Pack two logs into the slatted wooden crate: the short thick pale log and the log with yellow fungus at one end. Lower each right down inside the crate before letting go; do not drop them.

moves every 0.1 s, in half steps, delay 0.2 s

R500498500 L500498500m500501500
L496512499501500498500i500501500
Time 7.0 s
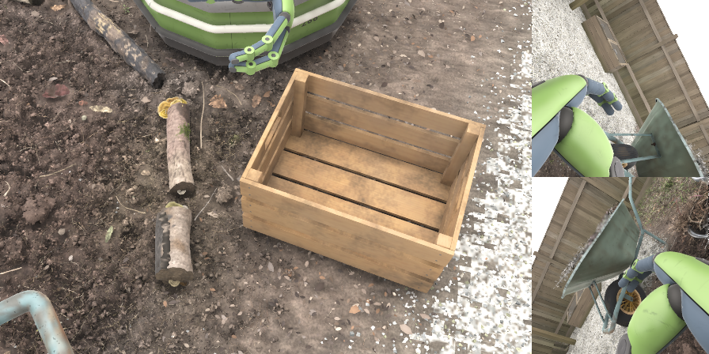C558 R341641475569499428428513432118t515472641i523610644m506610644e347567584 L480643404414493449450493586118t515527641i523390644m506390644e561570434

L489534494503500497500
L480560491515498486500t500499500
L471578486530494474500
L465584486543490462500
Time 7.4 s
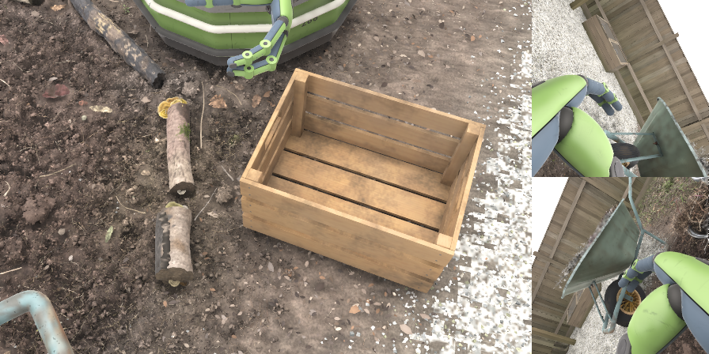C558 R341641475569499428428513432118t515472641i523610644m506610644e347567584 L479647403414496449449492586118t515527641i523391644m506390644e560573433

L464582488550486454500t500501500
L463576490554482449500
R501498503 L463572490554478447500
L462572489555474445500
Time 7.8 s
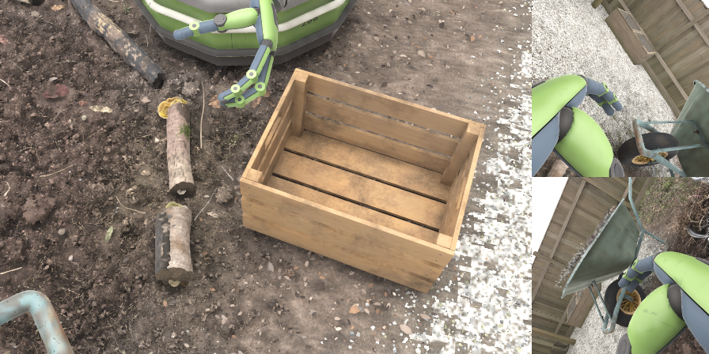C558 R341641475569499428428513432118t515472641i523610644m506610644e347567584 L474663400421528446441484579118t515528641i523391644m506391644e551570428

L460574488553470444500
L458574488549466445500e375496457
L457574490545464443500e371518458
L455580489543460443500e364546460
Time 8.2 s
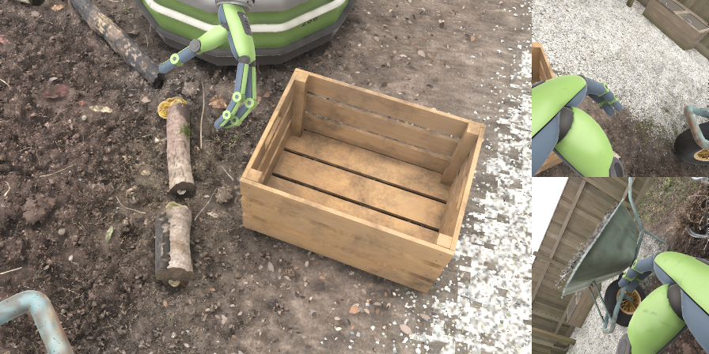C558 R341641475569499428428513432118t515472641i523610644m506610644e347567584 L468677398443565449425483563118t515528641i523391644m506391644e533565421

L452588486538456443500e359570462
L448606484533452454500e365606469
Re499502502 L445626481525448470500e383638479
L446644479515444488500e404654490
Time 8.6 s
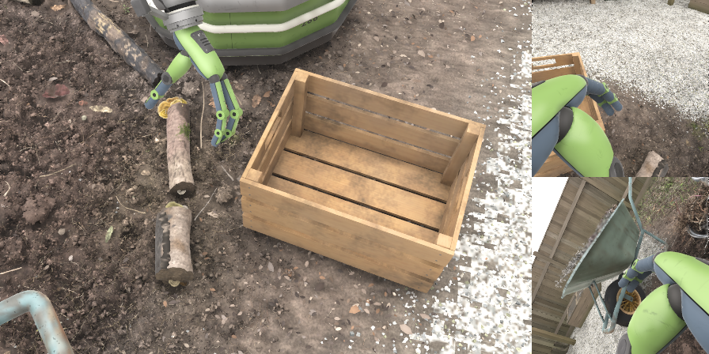C558 R341641475569499428428513432118t515472641i523610644m506610644e347567584 L462693396477587457409497541118t515528641i523391644m506391644e511575415

L449652476508444501500e418664504
L455654472502446507500e429660516
L460650467499448508500e438652527
L470640464497458508500e444636534
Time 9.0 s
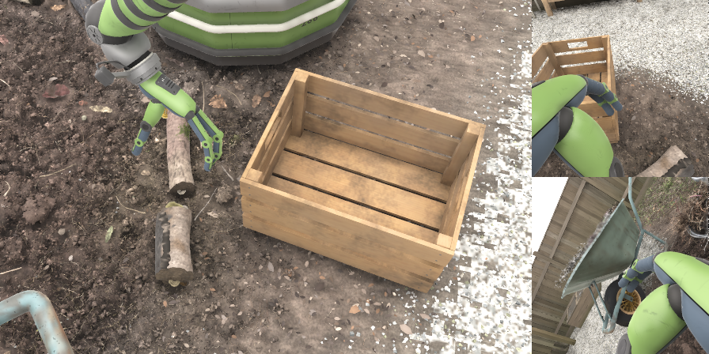C558 R341641475569499428428513432118t515472641i523610644m506610644e347567585 L455717392494591459401499511118t515528641i523391644m506391644e497600414

L477622462496470505500e452614536
L487598464497484503500
L493574470
L496548480
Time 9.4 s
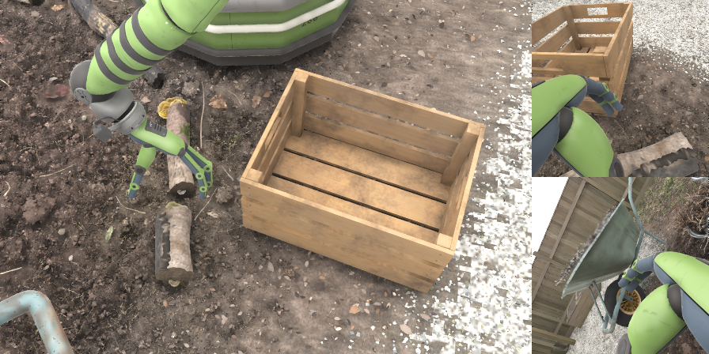C558 R341641475569499428428513432118t515472641i523610644m506610644e347567585 L450738386500591458400496491118t515528641i523391644m506391644e488621420

L499526489
hold
hold
hold
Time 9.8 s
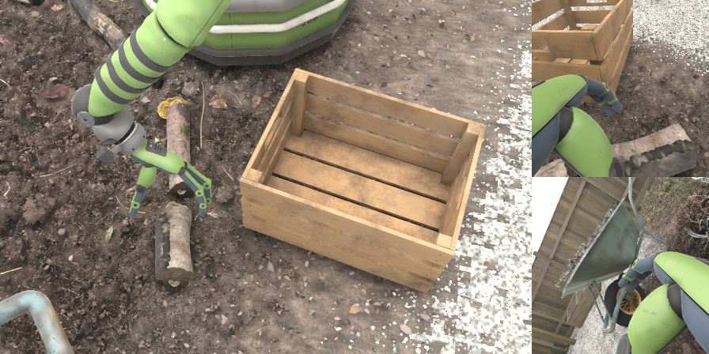C558 R341641475569499428428513432118t515472641i523610644m506610644e347567585 L450745384500590457401495490118t515528641i523391644m506391644e485626422

hold
hold
L500496500
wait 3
L500520487
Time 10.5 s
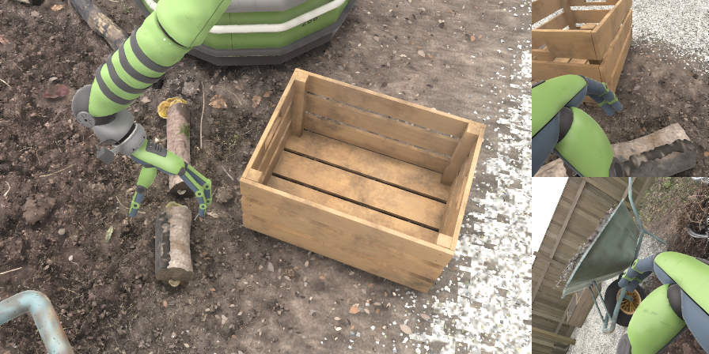C558 R341641475569499428428513431118t515472641i523610644m506610644e347567585 L450745384500590457401495490118t515528641i523391644m506391644e485626422

L500542477
L500568464
L501576460
L501574460
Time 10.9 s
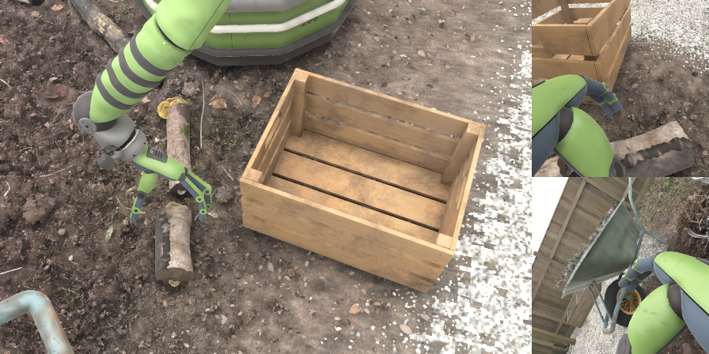C558 R341641475569499428428513432118t515472641i523610644m506610644e347567585 L450750381500590457401495490118t515528641i523391644m506391644e483630425

L501564466t500498501i500503500m500503500
L500548475t500493502i500508500m500508500
L501534484t500489502i500512500m500512500
L501518490t500489503i500512500m500512500
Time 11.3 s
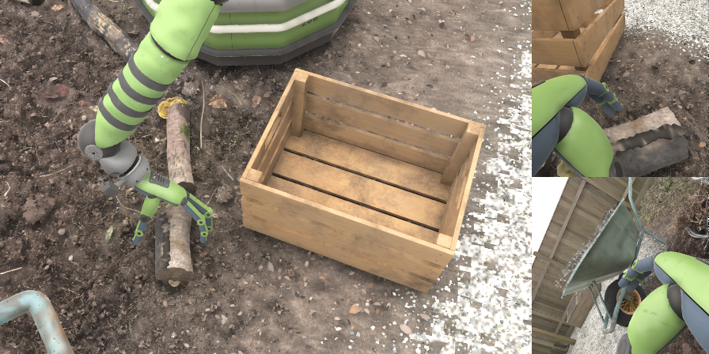C558 R341641475569499428428513432118t515472641i523610644m506610644e347567585 L450761375500590457401496490117t515526642i523394644m506394644e476641433

Lt500489502i500512500m500512500
Lt500486501i500512500m500501500
L498500499499500502500t500487499i500512500m500498500
Lt500493498i500506500
